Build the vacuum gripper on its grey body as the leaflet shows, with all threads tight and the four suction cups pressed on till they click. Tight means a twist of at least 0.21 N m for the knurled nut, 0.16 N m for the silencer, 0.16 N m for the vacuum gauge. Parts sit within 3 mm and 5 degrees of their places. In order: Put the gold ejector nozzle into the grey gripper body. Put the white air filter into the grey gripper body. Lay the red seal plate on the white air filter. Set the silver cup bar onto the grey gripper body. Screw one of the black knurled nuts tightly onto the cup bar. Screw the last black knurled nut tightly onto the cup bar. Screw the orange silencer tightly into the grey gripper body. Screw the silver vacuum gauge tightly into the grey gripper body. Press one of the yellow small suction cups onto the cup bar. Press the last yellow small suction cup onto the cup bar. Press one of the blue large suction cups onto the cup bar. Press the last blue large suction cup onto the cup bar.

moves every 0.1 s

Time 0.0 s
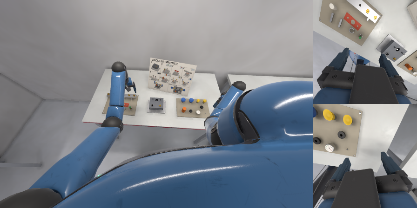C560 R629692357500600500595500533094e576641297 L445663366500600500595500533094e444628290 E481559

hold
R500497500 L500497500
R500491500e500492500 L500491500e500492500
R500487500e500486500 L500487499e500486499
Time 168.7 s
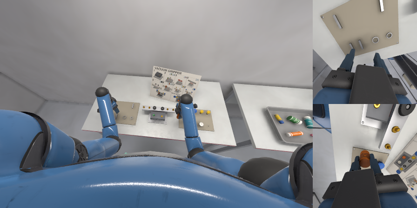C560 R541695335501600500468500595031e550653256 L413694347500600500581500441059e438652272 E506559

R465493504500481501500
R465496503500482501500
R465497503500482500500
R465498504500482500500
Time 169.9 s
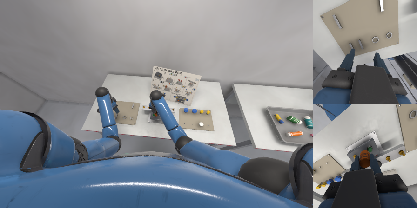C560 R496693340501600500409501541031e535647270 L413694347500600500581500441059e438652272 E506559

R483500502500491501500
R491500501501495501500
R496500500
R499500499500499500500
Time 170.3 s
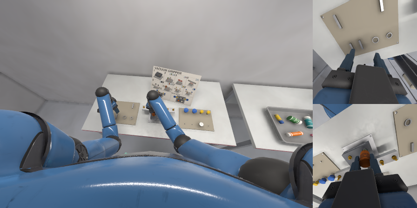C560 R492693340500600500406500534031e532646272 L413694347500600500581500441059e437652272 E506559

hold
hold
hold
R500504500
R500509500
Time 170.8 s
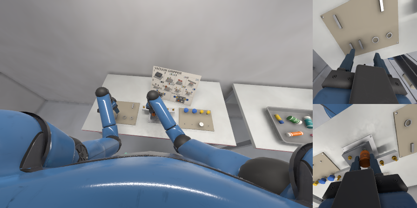C560 R492694340500600500406500534031e532646272 L413694347500600500581500441059e438652272 E506559

R500511499
R500509499
R500508500
R500508500
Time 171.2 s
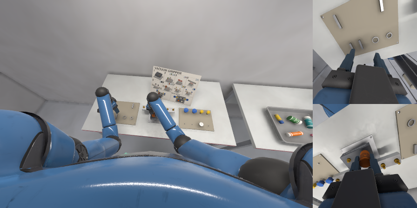C560 R492699340500600500406500534031e532646271 L413694347500600500581500441059e437652272 E506559

R500505500
hold
hold
R499502499500522500500
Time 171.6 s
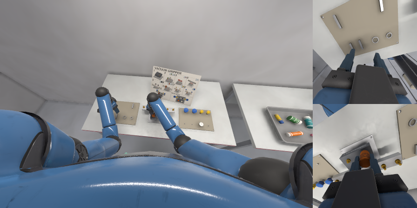C560 R492699341500600500408500538031e532646272 L413694347500600500581500441059e437652272 E506559

R499502499500545500500
R499502499500553500500
R499502499500553500500
R499502500500553500500
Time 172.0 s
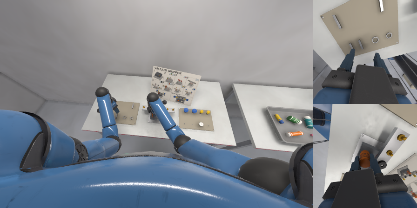C560 R492699341500600500461500592031e532646272 L413694347500600500581500441059e437652272 E506559

R499502500500553500500
R499502500500554500500
R499502500500554500500
R499502500500554500500
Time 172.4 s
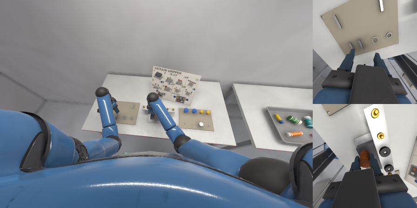C560 R492699341500600500530500595031e532646272 L413694347500600500581500441059e437652273 E506559

R499502500500553500500
R500502500500553500500
R500502501500554500500
R500502501500554500500
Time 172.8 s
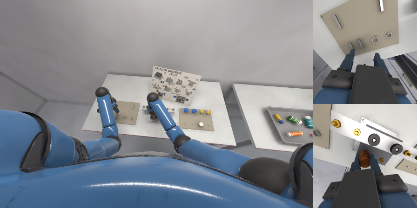C560 R492700341500600500594500535031e532646272 L413694347500600500581500441059e437652273 E506559

R500502501500554500500
R500502500500554500500
R500502500500554500500
R500502500500553500500
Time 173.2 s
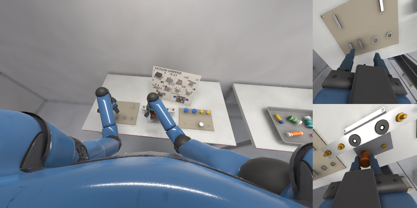C560 R492700341500600500590500456031e532646272 L413694347500600500581500441059e437652272 E506559

R501502500500553500500
R501502500500554500500
R501502500500554500500
R501502500500553500500
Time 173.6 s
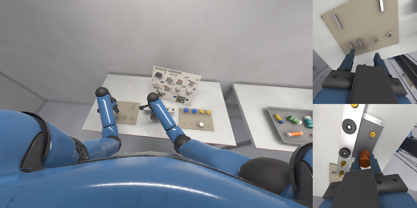C560 R492700341500600500541500409031e533646272 L413694347500600500581500441059e438652273 E506559

R501502500500553500500
R501502499500554500500
R501502499500554500500
R500502499500554500500
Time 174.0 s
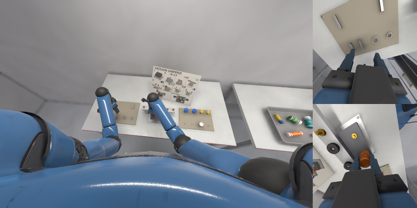C560 R492700340500600500453500412031e533646271 L413694347500600500581500441059e438652272 E506559

R500502499500550500500
R500502499500531500500
R501502499500511500500
hold
